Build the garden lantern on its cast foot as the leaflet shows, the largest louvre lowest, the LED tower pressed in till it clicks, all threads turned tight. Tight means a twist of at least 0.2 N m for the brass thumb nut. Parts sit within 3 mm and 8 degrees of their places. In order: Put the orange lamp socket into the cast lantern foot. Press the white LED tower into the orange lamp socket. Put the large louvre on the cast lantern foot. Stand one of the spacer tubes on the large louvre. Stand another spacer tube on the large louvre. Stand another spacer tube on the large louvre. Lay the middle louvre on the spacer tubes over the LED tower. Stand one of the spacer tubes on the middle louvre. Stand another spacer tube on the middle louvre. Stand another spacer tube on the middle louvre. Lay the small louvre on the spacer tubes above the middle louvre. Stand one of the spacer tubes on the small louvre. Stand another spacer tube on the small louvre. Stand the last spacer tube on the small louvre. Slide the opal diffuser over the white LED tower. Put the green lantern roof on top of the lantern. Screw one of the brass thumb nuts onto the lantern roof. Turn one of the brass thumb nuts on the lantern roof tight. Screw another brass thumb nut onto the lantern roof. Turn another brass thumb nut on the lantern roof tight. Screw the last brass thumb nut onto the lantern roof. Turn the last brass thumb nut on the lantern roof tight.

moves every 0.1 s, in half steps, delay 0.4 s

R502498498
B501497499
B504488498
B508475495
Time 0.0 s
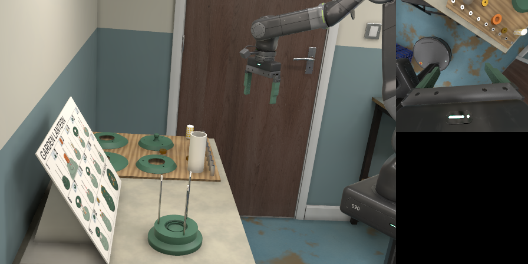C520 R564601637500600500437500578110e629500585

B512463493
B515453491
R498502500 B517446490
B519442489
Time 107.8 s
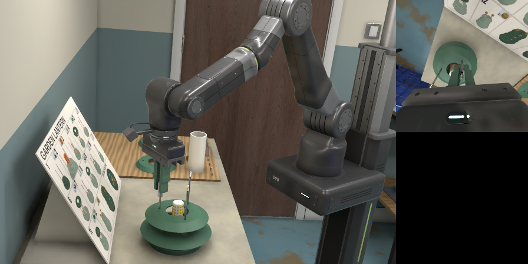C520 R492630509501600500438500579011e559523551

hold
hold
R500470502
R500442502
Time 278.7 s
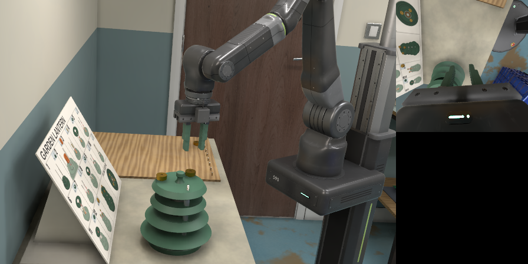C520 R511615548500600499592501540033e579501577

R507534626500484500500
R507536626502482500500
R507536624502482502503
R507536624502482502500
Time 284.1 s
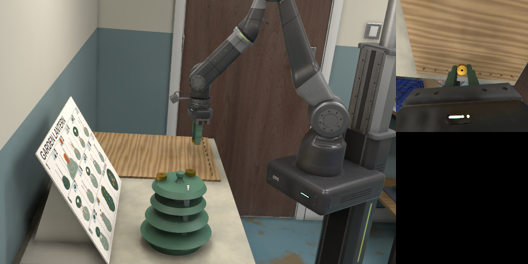C520 R514642631500600500466500594022e559507611

R497466405498430500500
R496466408498430500500
R496468408498430500500
R496468406498430500500
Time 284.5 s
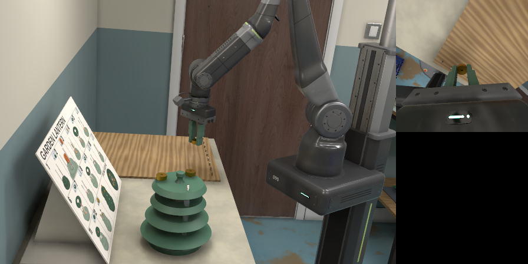C520 R513635611500600501423500564022e566503600

R498468405500430500500
R496468406500430500500
R496468406498430500500
R496468406498430498500
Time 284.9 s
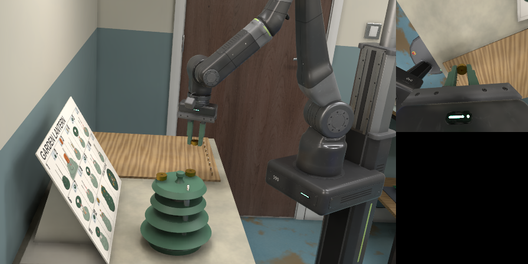C520 R512628590500600500401500515022e573501592

R496470406500430500500
R496472406498430500500
R498472405498430500500
R498472405500430500500
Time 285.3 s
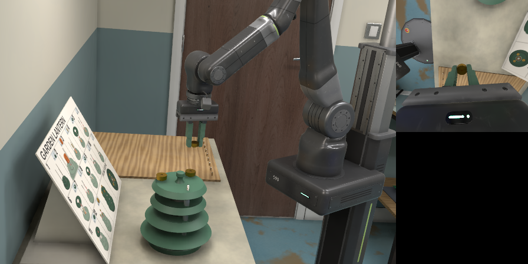C520 R511622570500600500407500463022e577500586

R497474405500430500500
R496476406498430498500
R496478406498430498500
R495480404498430500500
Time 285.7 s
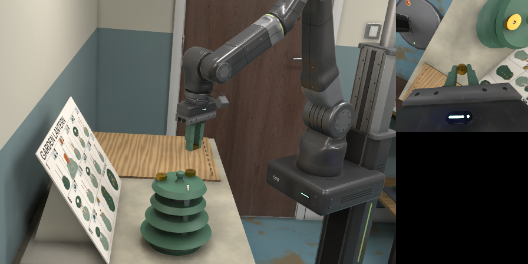C520 R510615546500600501445500417022e578501577

R497482403498430500500
R497486403498430500500
R497494403500430500500
R496508412500434500500
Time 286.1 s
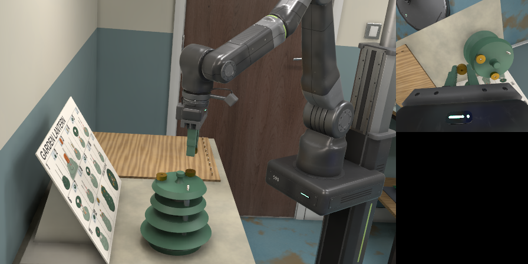C520 R509611528500600500488500401022e577504570

R496522424498440500500
R499532454498458500500
R501536482498478500500
R500522498
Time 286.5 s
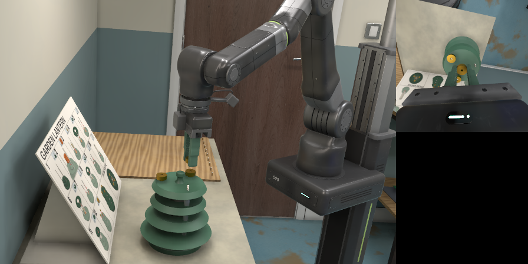C520 R508609506500600501540501408022e575509559

R501506504
hold
R500498502500500500500
hold
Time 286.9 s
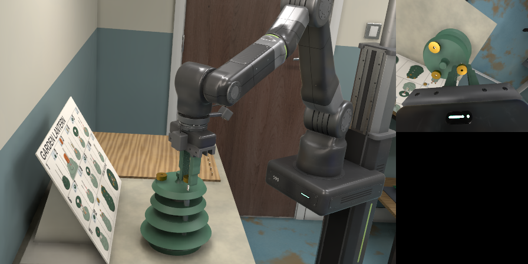C520 R508616497500600500563500422022e572515551

hold
R503502504
R503506504
R501508504
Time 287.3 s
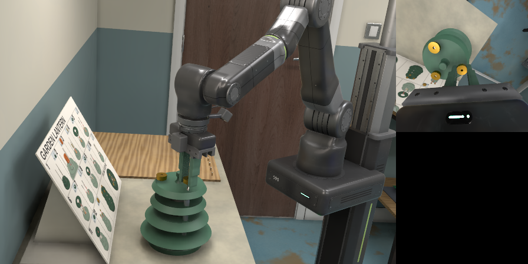C520 R508616497500600500563500422022e571516551

R500508502
hold
hold
hold
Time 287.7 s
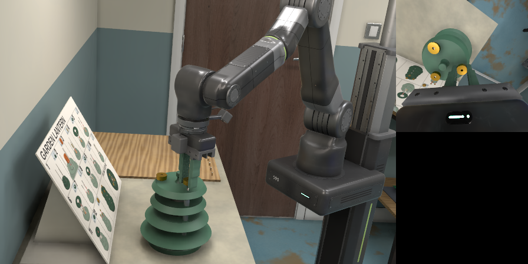C520 R508617498500600500563500422022e571516550

R502502502500500500490
R502506502
R500508502
R500504502498508500500
R500502500498548500500
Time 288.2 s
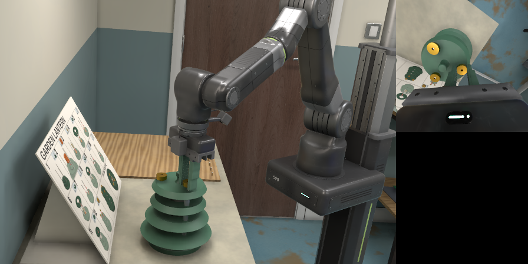C520 R508618498500600500563500422022e571516550

R500502500500588500500
R500502500500608500500
R502502500500612502500
R502502498500612502500
